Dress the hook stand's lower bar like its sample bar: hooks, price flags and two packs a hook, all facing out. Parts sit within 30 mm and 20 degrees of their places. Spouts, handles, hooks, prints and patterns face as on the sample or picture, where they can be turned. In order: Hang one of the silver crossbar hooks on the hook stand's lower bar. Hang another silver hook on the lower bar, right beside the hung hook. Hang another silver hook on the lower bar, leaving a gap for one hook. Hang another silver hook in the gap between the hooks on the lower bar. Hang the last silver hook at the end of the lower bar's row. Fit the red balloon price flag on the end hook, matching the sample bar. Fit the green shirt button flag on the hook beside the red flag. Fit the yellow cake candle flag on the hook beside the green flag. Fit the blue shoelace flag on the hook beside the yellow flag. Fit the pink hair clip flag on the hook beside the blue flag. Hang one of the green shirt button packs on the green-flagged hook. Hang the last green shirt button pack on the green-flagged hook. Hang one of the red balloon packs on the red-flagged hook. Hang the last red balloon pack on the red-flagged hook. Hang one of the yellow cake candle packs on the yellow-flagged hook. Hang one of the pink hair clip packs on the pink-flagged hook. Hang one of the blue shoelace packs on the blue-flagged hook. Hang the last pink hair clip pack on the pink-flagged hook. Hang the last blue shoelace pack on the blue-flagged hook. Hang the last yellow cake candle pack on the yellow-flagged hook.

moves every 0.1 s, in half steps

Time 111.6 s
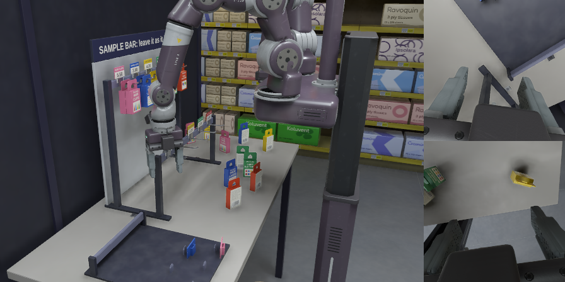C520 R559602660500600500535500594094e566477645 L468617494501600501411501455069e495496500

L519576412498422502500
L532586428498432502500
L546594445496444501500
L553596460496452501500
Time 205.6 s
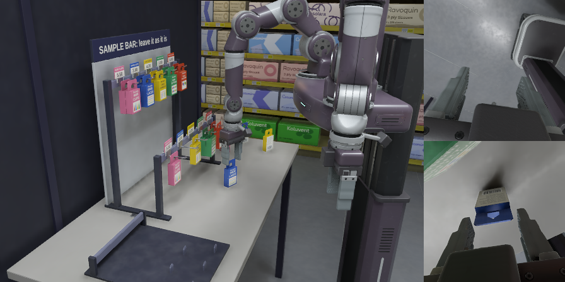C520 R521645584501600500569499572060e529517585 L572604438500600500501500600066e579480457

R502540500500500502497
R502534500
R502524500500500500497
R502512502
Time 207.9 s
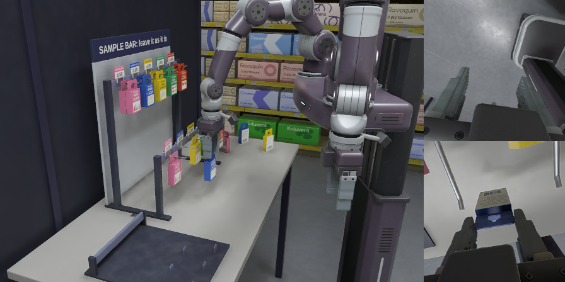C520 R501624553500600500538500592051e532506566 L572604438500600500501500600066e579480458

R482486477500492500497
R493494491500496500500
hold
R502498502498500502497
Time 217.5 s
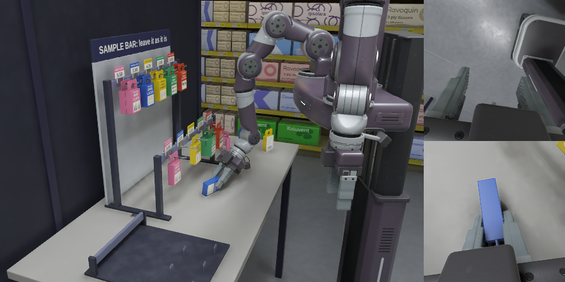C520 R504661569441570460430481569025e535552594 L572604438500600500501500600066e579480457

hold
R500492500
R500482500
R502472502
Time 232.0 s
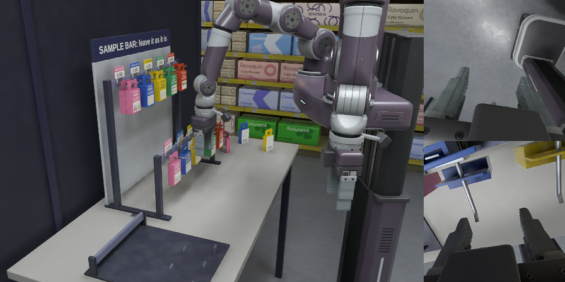C520 R499621555499600500544500590066e524502566 L572604438500600500501500600066e579480458

R613466539498536500500
R608466557498542498500
R599466573500550498500
R587468588500556498500e531456556
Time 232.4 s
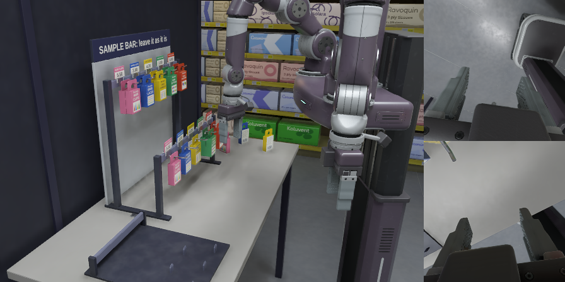C520 R521613568499600500571501570066e531489571 L572604438500600500501500600066e579480458

R573472597500558498500 Le499498496
R560478603500558498500
R546486611498560498500
R538496622500564498500
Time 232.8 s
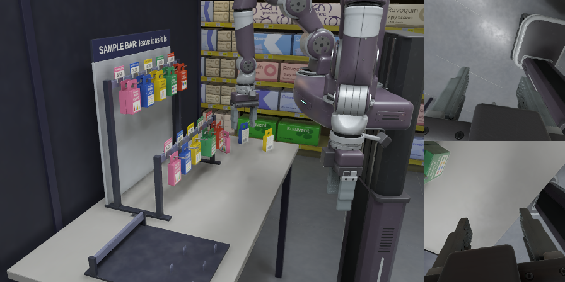C520 R532610591499600499594501533066e534483589 L572604438500600500501500600066e579480457

R523506628502562498500
R509518629502560498500
R495530625500556498500
R482538621502552500500
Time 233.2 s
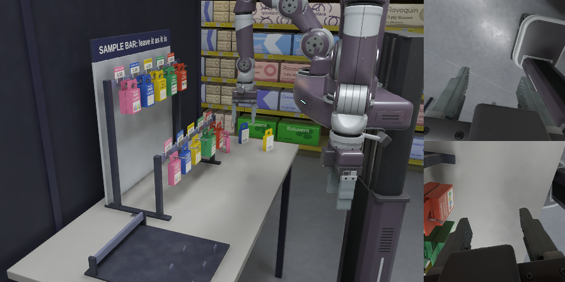C520 R533615617500600499600500490066e536487615 L572604439500600500501500600066e579480457

R470544617502548500500e515550580 Le500500498
R464546616502546500500
R463546613500544502500
R466546616500546502500
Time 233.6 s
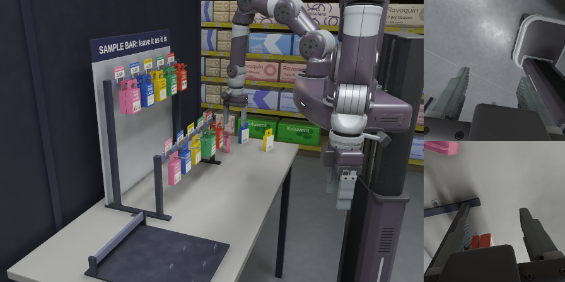C520 R525625641500600498590500457066e538498631 L572604438500600500501500600066e579480457

R468550616502546500500
R466550616502544500500
R470544607502540500500
R474538595504536501500
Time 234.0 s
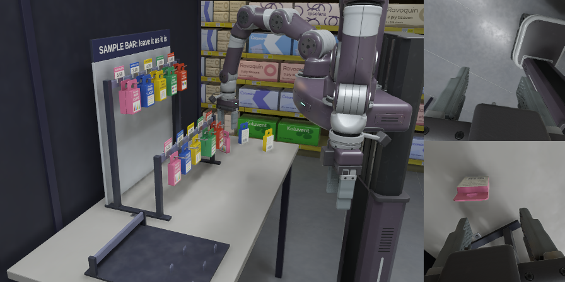C520 R517635664500600498573499431066e539513644 L572604439500600500501500600066e579480457

R480528572504528501500
R488516547502518500500
R496506524502508500500
hold
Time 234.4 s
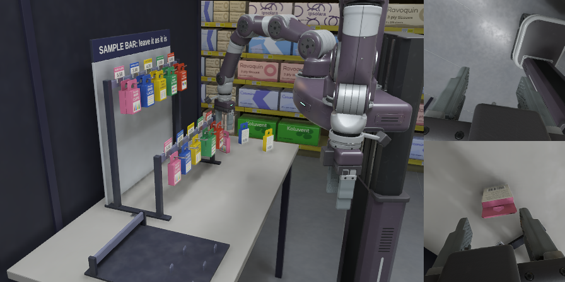C520 R515638673500600499564499423066e540522648 L572604439500600500501500600066e579480457

hold
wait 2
R500500500
R500498498
hold
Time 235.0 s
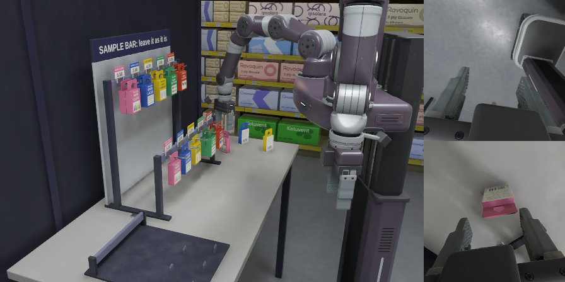C520 R515638673500600499564500424066e540522648 L572604439500600500501500600066e579480457

hold
R503510492500502500497
R506524487
R506540491502502502500
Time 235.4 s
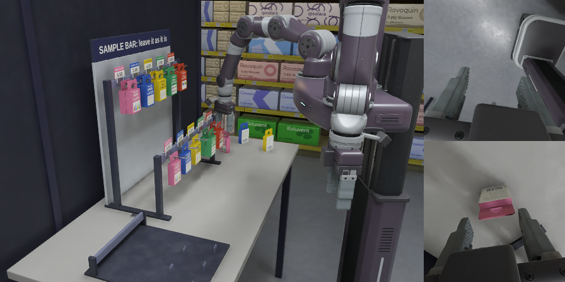C520 R515641671500600499564499423063e539524648 L572604439500600500501500600066e579480457

R503548496502500502497
R502544500500500500500
R502534498500500500497
R500516498
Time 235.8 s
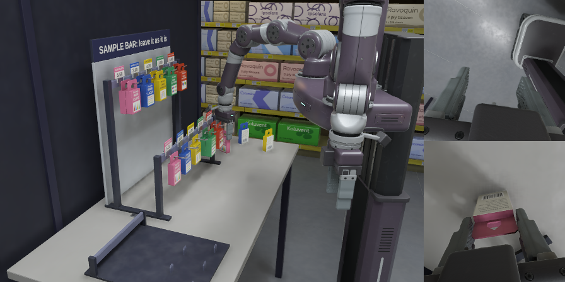C520 R515651671500600500563500423057e539532648 L572604439500600500501500600066e579480457

R500502498500500500497
R502498500
R502498500500500500497
hold
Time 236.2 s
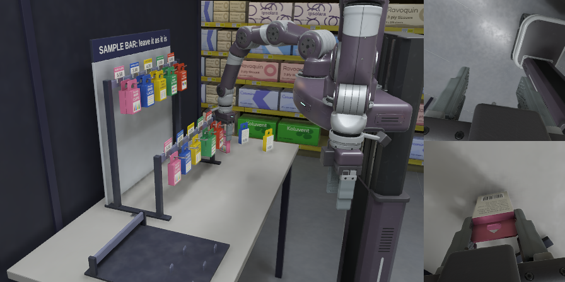C520 R515651671500600500563500423052e539533648 L572604439500600500501500600066e579480457

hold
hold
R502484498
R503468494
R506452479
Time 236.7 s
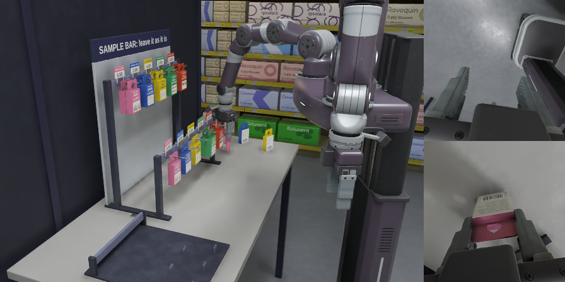C520 R515649671500600500563500423052e539530648 L572604439500600500501500600066e579480457

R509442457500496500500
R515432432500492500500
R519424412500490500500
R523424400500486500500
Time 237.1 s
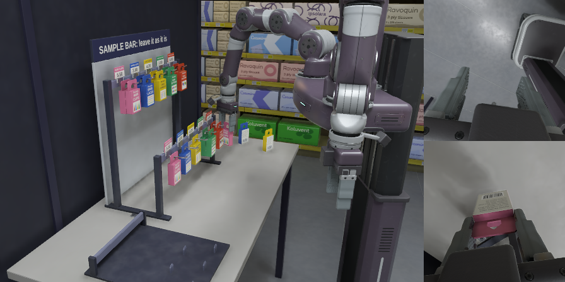C520 R518634658499600501567501426052e538512641 L572604439500600500501500600066e579480457

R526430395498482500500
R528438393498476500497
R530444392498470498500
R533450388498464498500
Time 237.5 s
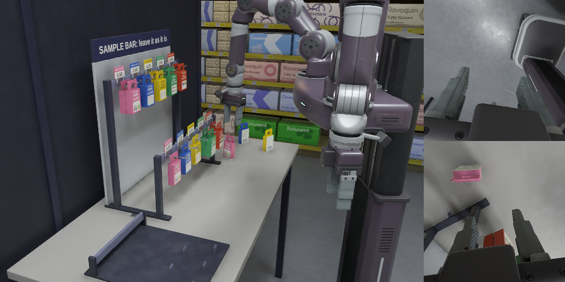C520 R524620635499600501579501439048e538495627 L572604439500600500501500600066e579480457

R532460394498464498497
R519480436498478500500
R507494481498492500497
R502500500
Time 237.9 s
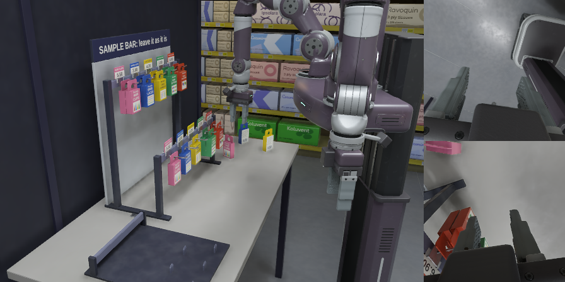C520 R529615620499600501588501453042e538489617 L572604438500600500501500600066e579480457

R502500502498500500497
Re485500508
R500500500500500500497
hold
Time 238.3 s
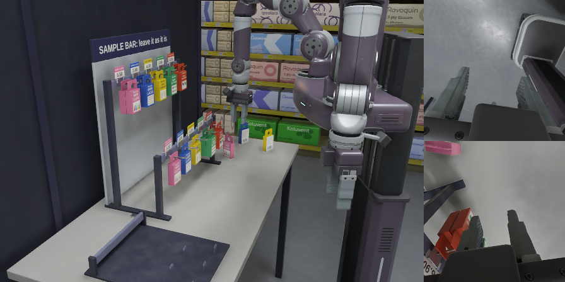C520 R529615621500600500588500453036e538489617 L572604439500600500501500600066e579480457

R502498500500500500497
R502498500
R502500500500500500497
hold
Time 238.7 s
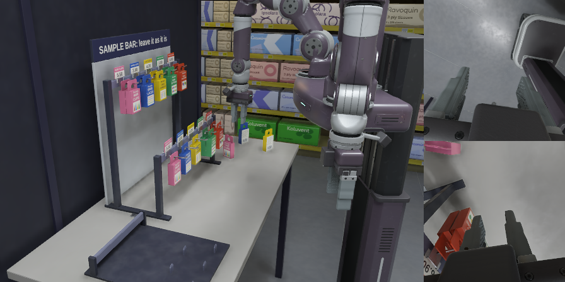C520 R529615621500600500588500453030e538489617 L572604439500600500501500600066e579480457

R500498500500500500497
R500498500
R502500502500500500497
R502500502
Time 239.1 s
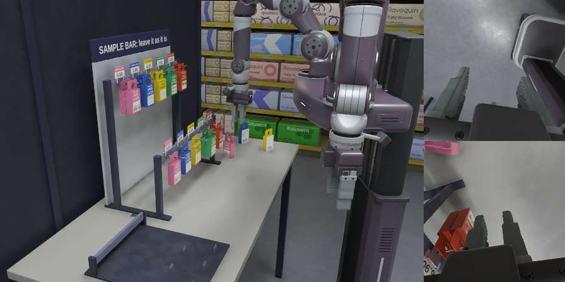C520 R529616621500600500588500453024e537489617 L572604438500600500501500600066e579480457

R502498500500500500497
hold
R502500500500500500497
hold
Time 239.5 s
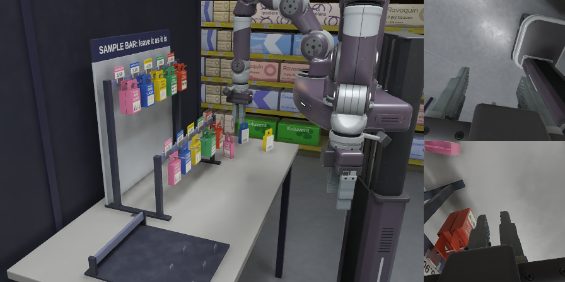C520 R529615621500600500588500453018e537489617 L572604439500600500501500600066e579480457

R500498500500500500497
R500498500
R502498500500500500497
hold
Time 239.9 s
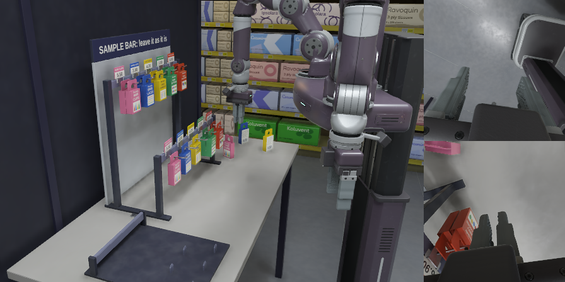C520 R529615621500600500588500453012e537489617 L572604439500600500501500600066e579480457

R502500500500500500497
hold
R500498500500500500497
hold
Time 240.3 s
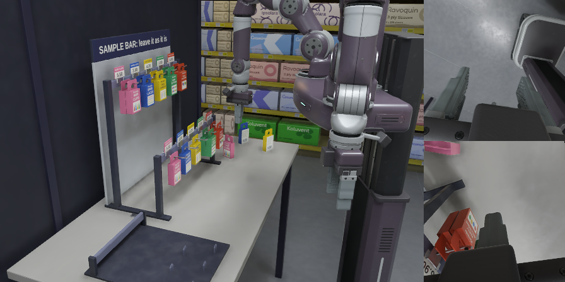C520 R529615621500600500588500453000e537489617 L572604439500600500501500600066e579480457

R502498502500500502540
R503492507500498502540
R502480514500494500540
R501468531500480500530
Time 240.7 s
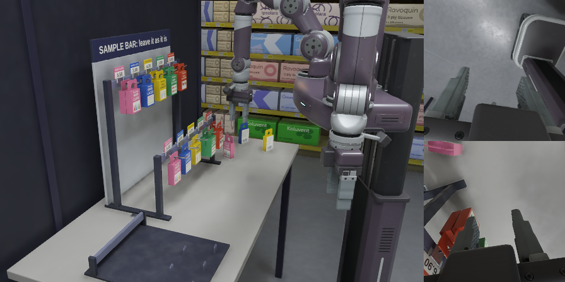C520 R528613622500600500589501455046e539488618 L572604439500600500501500600066e579480457

R500460549500464500500
R496478558500442498500
R489506563500422498500
R488528561500410500500
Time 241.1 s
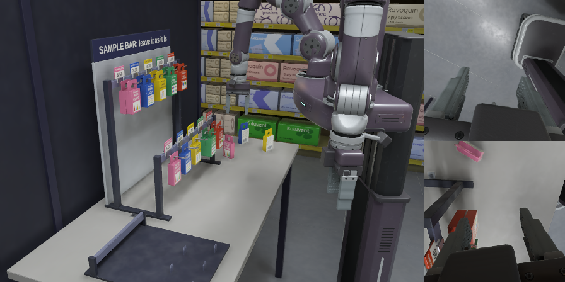C520 R527610634500600500600500495067e543486624 L572604438500600500501500600066e579480457

R487536555500404500500
R488540547502402500500
R490540537502400500500
R491540529500402500500
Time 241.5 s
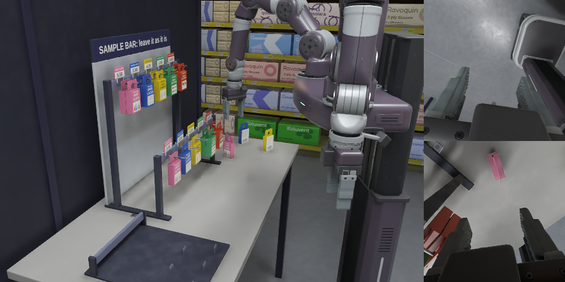C520 R524618644500600500578500563067e541495632 L572604439500600500501500600066e579480457

R491540527500400500500
R493540527502400500500
R494538525502402500500
R492538525502402500500
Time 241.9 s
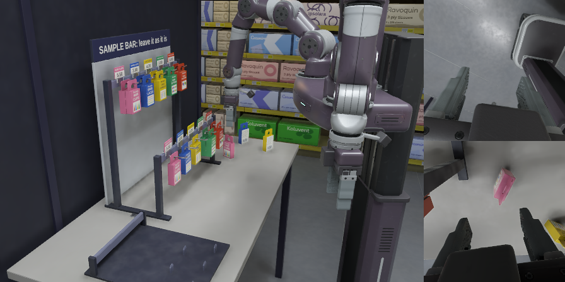C520 R522627650501600499514500599067e539504637 L572604439500600500501500600066e579480457

R492540525500402502500
R492536523500408502500
R494532521502418500500
R495524515502438500500
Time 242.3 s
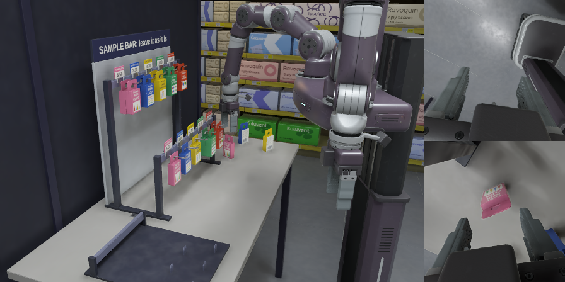C520 R520635655500600499448501585067e538513640 L572604439500600500501500600066e579480457

R498514510502460500500
R499504506502480500500
hold
hold
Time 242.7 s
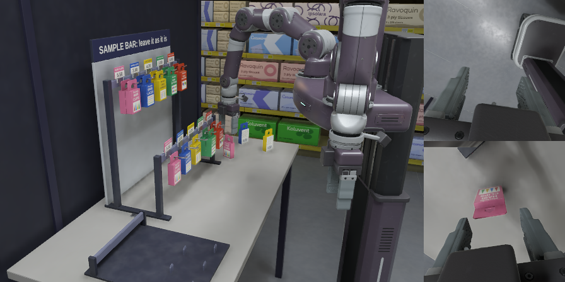C520 R519637657501600500432500574067e537515641 L572604439500600500501500600066e579480457

R503508494500500502500
R506518491500500502497
R506528491
R503536492500500500497
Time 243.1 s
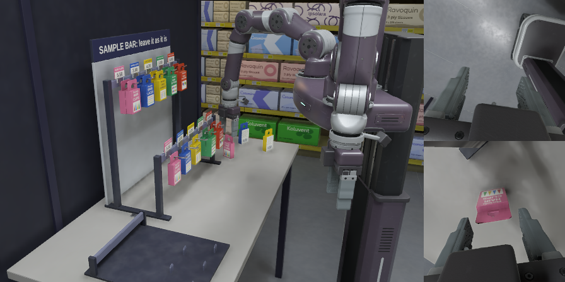C520 R520641655500600500432500574064e537518641 L572604439500600500501500600066e579480457

R501540496
R500540498500500502497
R502532500
R502522500500500500497
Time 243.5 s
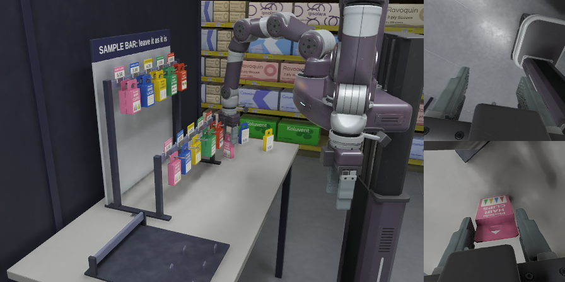C520 R520650655499600500432500574057e536526642 L572604439500600500501500600066e579480457

R502512498
R500502500500500500497
hold
R502498498500500500497
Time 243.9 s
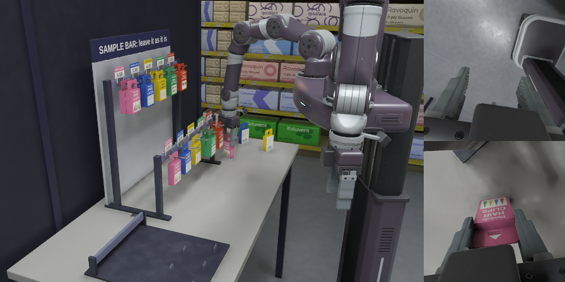C520 R520652655500600499432500574052e536528642 L572604439500600500501500600066e579480457

R502498498
hold
R502498500500500502496
R502498500500500502508
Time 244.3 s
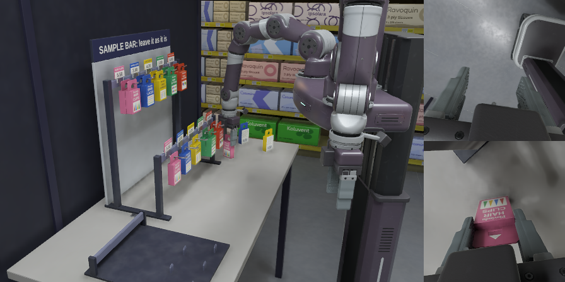C520 R520652655500600499432500574052e536528642 L572604439500600500501500600066e579480457

hold
hold
hold
hold
R500484498
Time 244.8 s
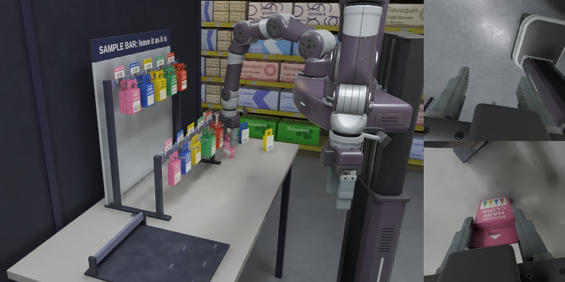C520 R520651655499600499432500574052e536528642 L572604439500600500501500600066e579480457

R503468496
R510448488500492500500
R521430473500482498500
R528414454500470498500
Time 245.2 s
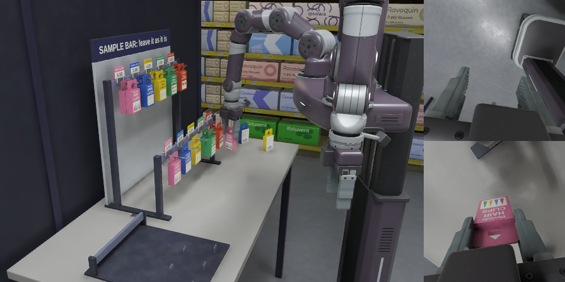C520 R522639651499600500426500567052e537517640 L572604439500600500501500600066e579480457

R533406439500460500500
R531408426498454500500
R524416415498450498500
R516428403498446498500
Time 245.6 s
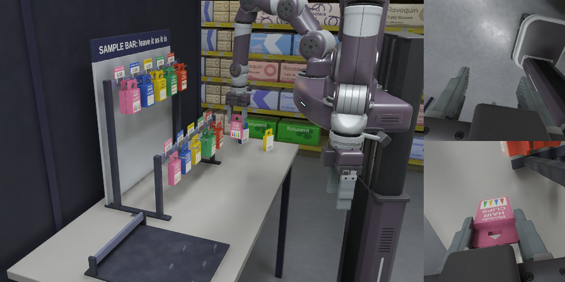C520 R528620634499600500407499537052e540497629 L572604439500600500501500600066e579480457

R510442394498442498500
R498458388498440500500
R489474383498440500500
R479490381498440500500
